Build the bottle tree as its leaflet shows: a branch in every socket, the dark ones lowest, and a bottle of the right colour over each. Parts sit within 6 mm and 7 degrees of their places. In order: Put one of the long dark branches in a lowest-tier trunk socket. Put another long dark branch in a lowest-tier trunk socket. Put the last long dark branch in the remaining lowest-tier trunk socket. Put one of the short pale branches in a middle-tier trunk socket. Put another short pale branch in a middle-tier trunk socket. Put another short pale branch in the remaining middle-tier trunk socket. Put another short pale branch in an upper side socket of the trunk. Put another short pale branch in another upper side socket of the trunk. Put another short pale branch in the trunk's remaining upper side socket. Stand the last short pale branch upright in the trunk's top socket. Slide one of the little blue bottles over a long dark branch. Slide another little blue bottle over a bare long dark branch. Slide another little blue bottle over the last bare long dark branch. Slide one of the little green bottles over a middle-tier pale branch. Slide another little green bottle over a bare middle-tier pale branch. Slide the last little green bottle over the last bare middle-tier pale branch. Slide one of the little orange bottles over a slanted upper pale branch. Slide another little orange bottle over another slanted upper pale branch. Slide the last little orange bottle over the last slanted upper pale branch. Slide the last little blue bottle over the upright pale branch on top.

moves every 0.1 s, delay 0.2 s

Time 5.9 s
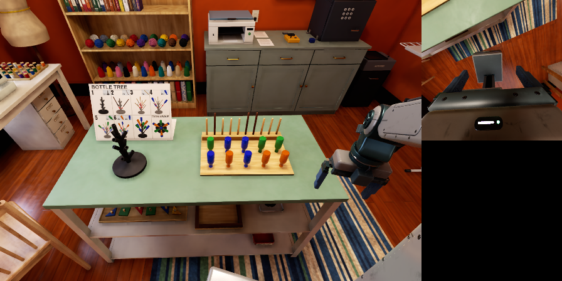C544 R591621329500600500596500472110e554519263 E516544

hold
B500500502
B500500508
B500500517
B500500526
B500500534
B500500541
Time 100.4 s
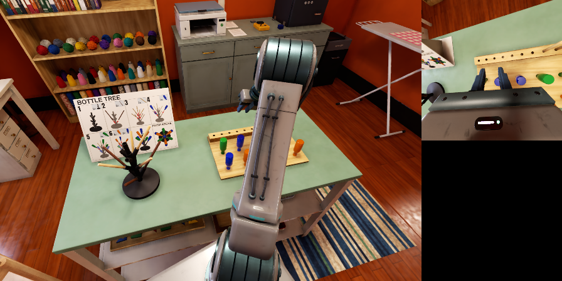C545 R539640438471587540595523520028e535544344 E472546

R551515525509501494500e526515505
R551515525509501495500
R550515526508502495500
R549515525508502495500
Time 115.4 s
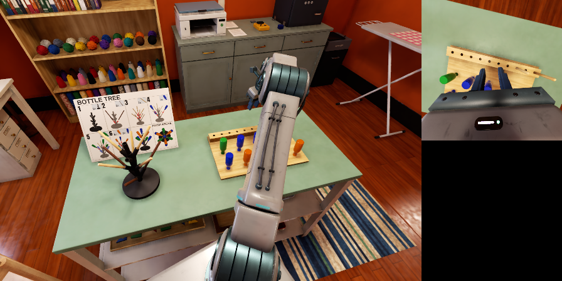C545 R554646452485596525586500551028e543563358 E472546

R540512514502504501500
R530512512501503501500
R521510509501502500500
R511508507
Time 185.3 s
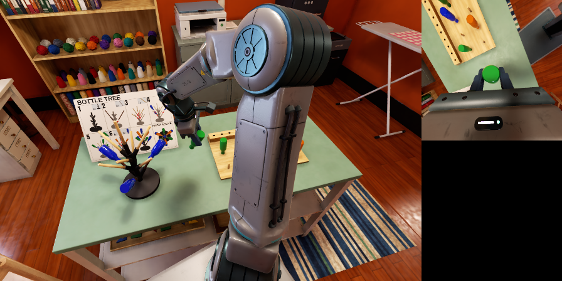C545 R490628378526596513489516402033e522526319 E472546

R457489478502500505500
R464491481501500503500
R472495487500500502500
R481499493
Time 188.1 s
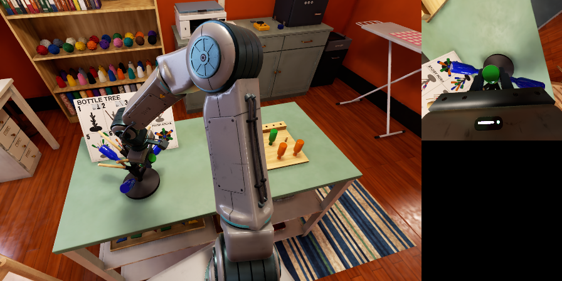C546 R447646369502597523484523404033e507534333 E472546

hold
R499502502500500500519
hold
hold
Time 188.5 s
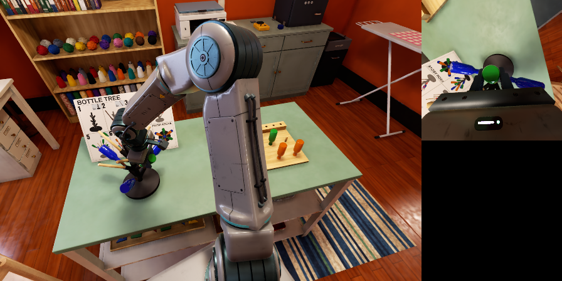C545 R447646370502597523484523404035e506534334 E472546

R499501501
R500496499
R503488497
R507480495
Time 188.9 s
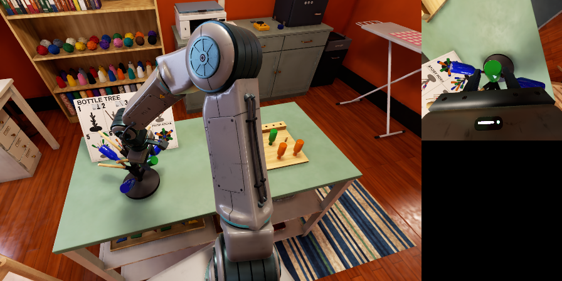C545 R447646370502597523484523404052e506535334 E472546

R509473493
R518478499499499499504
R530490510499498498500
R541502521499497496500
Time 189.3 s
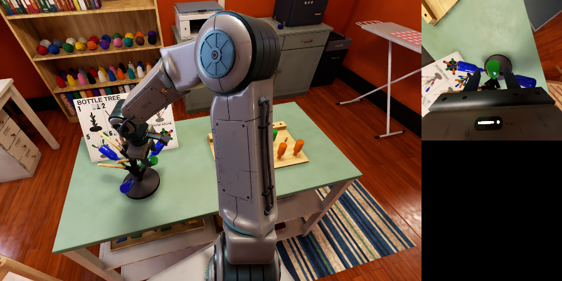C545 R451637367502597523484523404052e510530326 E472546

R547508526499496493500
R549510528499495492500
R549511529499494491500
R549512529499494491500
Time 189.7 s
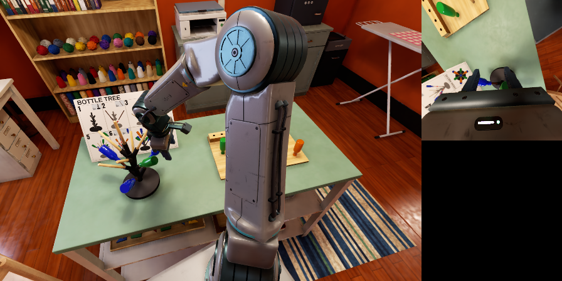C545 R469637375508597522491523403056e518528323 E472546

R549512529499494491500
R549512528499494490500
R548512529499494490500
R548512530499494491500
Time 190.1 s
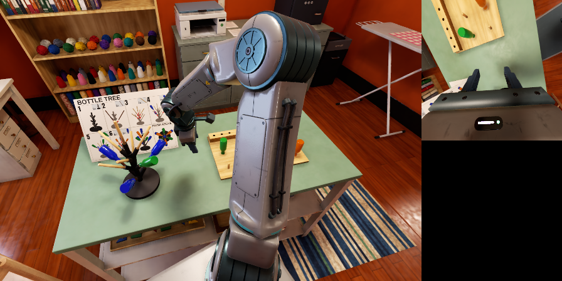C545 R490641387519596521503521402056e524531328 E472546

R549512529499494491500
R549512529499494491500
R547512529499494491500e517508506
R548512529499494490500
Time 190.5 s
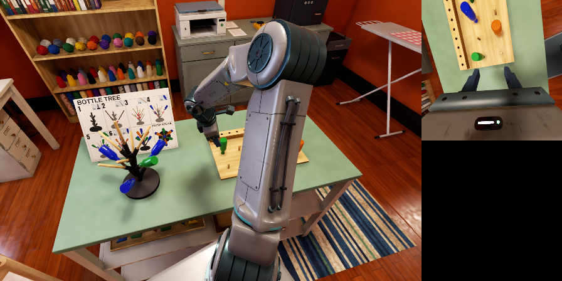C545 R511646399529593522514518403056e530535334 E472546

R549513528499494490500
R549513527499494491500
R549513527499494491500
R549513527499494491500
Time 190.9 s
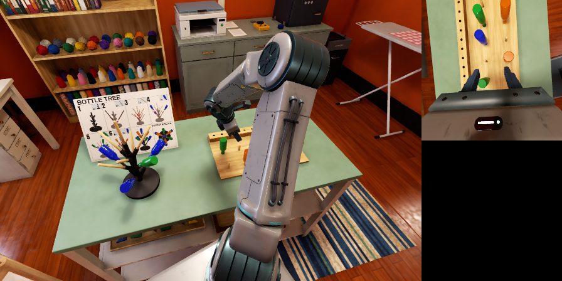C545 R532651411540589523525513404056e537541341 E472546

R549514527499494491500
R549515526499494491500
R549515526500494490500e516514507
R545514525500494491500
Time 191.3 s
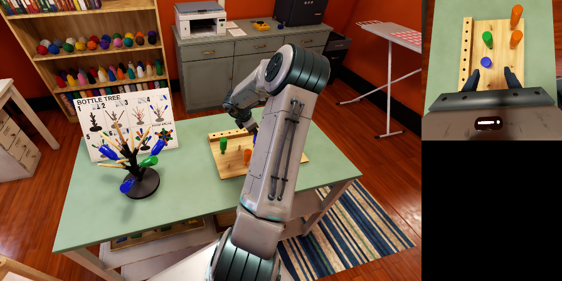C545 R554656422549583525535507407056e542549347 E472546

R538513523500495493500
R529512518500497495500
R519510513
R511507508500499499500
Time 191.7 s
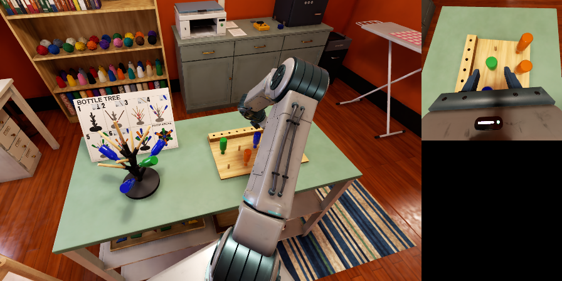C545 R572661432556578528543502410056e548558353 E472546

R504504504
hold
hold
hold
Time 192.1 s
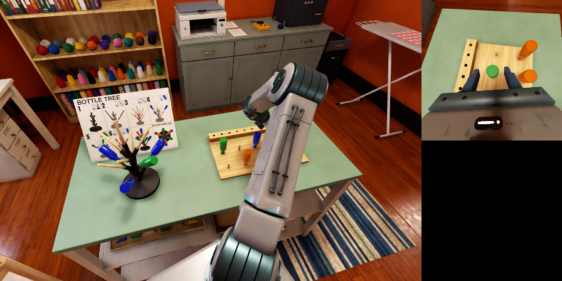C545 R577663434557577529544501410056e550562355 E472546

hold
R503512503
R507524504
R508529505
R507525505
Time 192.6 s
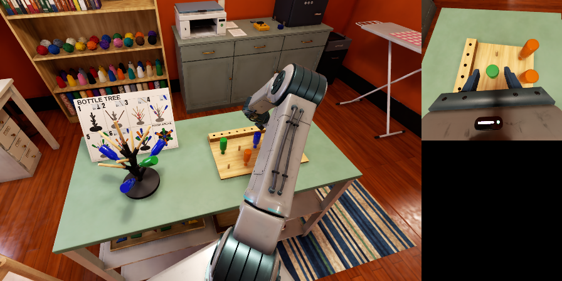C545 R578666434557577529544501410056e550563356 E472546

R505518504
R503511503
R502506502
hold
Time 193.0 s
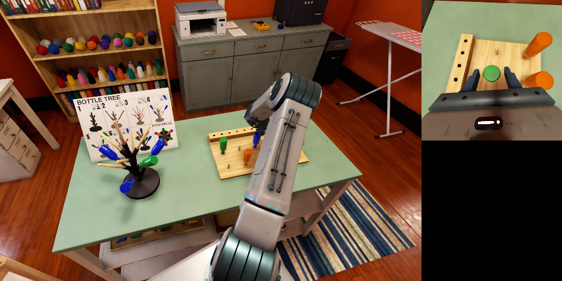C545 R580675436557577529544501410056e552570359 E472546

hold
R499501501500500499460
R499501502500500499460
R500502502500500500460
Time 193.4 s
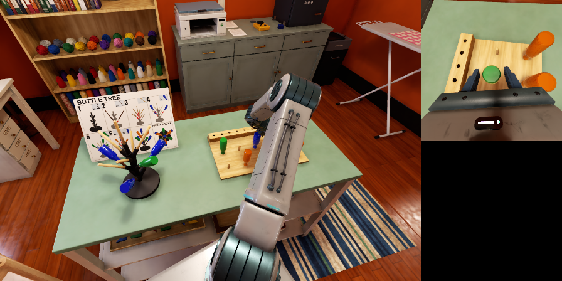C545 R581676436557577529544501410055e552571360 E472546

hold
R500502501
hold
hold
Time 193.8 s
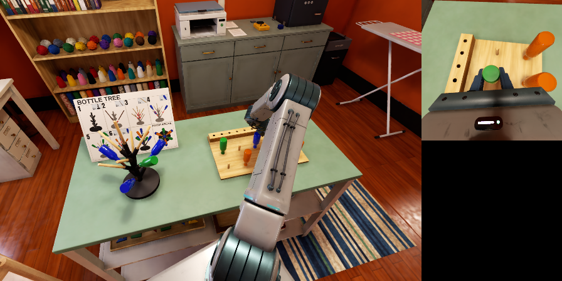C545 R581676436558576529544501410033e552571360 E472546

R500492501
R500481501
R499470502e505474482
R497464501
R489462499499499499500
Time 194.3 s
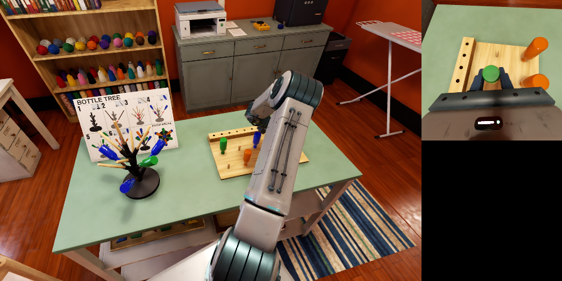C545 R581670436558576529544501410033e551568358 E472546

R478462495499497499500
R467463491500495498500
R462464487500493496500
R458467486500491495500
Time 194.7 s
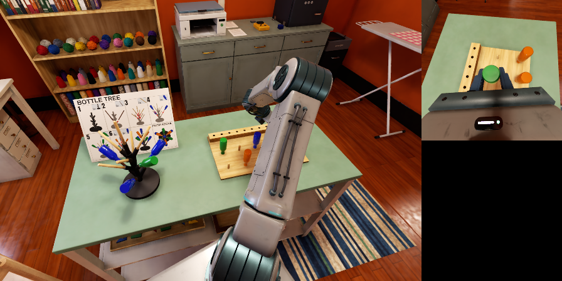C546 R574654434557576531547500412033e549558352 E472546

R456470485500490495500
R455472483500491496500
R454474482499491496500e481470468
R453476482499490495500e482473468
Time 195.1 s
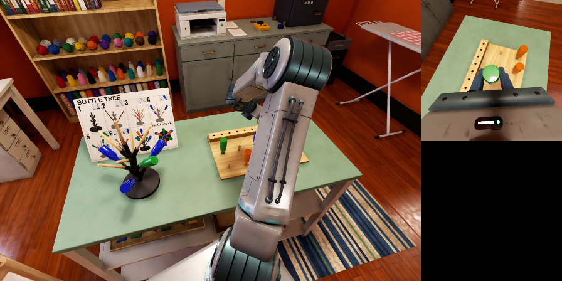C545 R556639427558572539558497419033e540544343 E472546

R454478482500490495500
R453479481500490495500
R452480480500490495500
R451482479500490495500
